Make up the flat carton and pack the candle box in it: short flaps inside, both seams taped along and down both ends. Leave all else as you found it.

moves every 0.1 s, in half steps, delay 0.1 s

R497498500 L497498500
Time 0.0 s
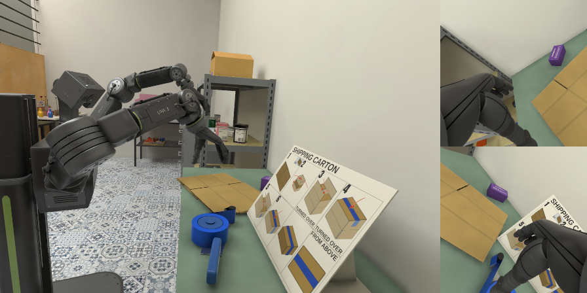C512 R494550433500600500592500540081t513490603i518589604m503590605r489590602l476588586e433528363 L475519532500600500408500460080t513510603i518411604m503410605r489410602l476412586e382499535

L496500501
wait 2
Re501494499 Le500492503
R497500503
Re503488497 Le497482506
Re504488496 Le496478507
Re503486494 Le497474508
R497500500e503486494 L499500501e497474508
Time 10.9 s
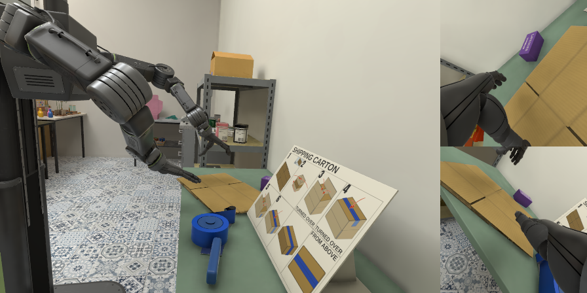C512 R465584451513599508586485548024t546587563i522619583m503629586r485621582l467603572e449502371 L498568512495599510409499459080t512531589i518390590m503390591r489389588l475396572e430480539

R445566615504482490500i500502498l499501498e482572609 L513598532506490500500
R464542577i500502497 L509564520
Ri500502498
Ri500502497l500501499 L501506501501498499500
Ri500502498 L497500497
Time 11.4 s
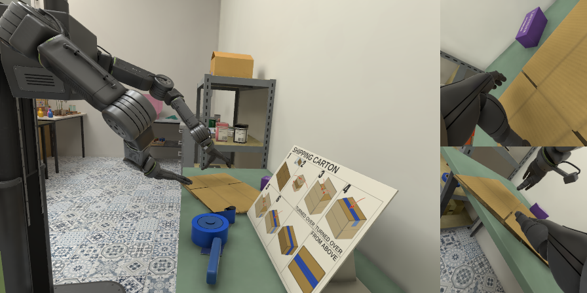C512 R457594469518598511581479555025t546587563i522620582m503629586r485621582l466603572e447514389 L500583517494599512411500454080t512531589i518390590m503390591r489389588l475396571e430493531

hold
Ri500499501l500501498
Ri500499501
hold
Rl500501499 L499496499
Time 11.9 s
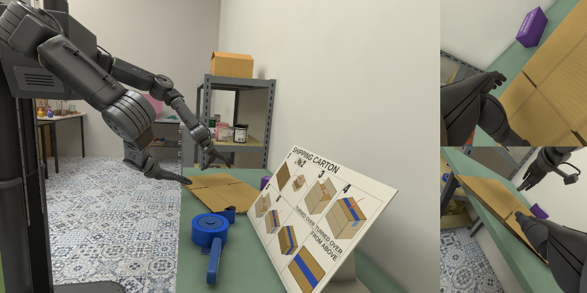C512 R457594469518598511581479555025t546587563i522621581m503629586r485621582l467603572e447515389 L500584517494599512411501454080t512531589i518390590m503390591r489389588l475396571e430493531

Rl500501499
hold
Rl500501498
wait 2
Rl500501499 L496498499e496510501
Le483530511
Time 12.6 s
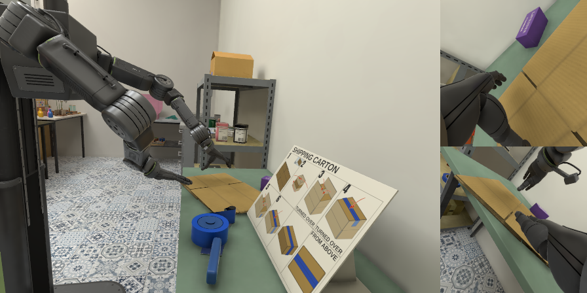C512 R457594469518598511581479555025t546587563i522621581m503629586r485621582l467603572e447515389 L500583517494599512411501454080t512531589i518390590m503390591r489389588l474395571e430493531

Le472550517
Rl499501498 Le462564519
Le459570513
Le458572506
Rl500501499 Le458574497
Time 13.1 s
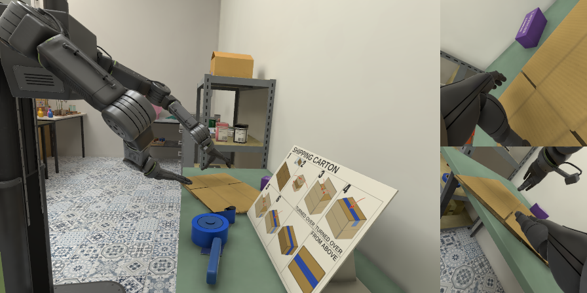C512 R457594469518598511581479555025t546587563i522621581m503629586r485621582l466603572e447514389 L500583516494599512411500454080t512531589i518390590m503390591r489389588l474395571e425501534

Rl500501499 Le458572489
Le459572479
Rl500501498 Le460568472
Le463566463
Le464564456
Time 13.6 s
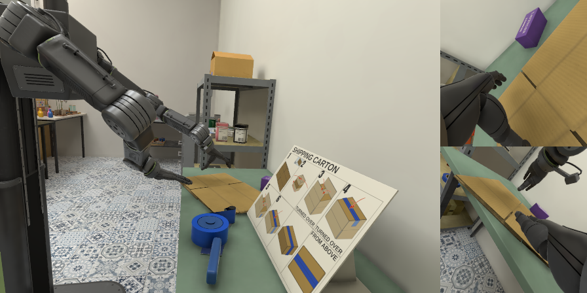C512 R457594469518598511581479555025t546587563i522621581m503629586r485621582l466604571e447514389 L500583516494599512411500454080t512531589i518390590m503390591r489389588l474395571e417515532

Rl500501499 L499500499e467560448
Rl500501499 Le470556439
Le474546441
Rl500501498 L496500501
hold
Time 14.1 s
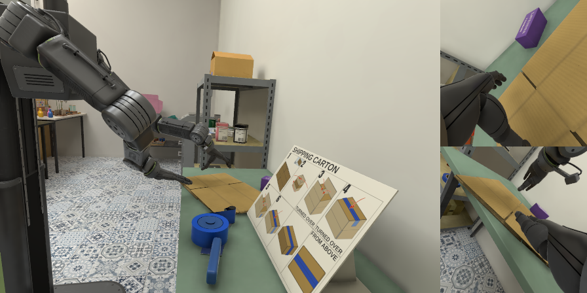C512 R457594469518598511581479555025t546587563i522621581m503629586r485621582l467604571e447515389 L501583516494599512411500454080t512531589i518390590m503390591r489389588l474395571e410527523

hold
Rl499501499
hold
hold
Re493508493
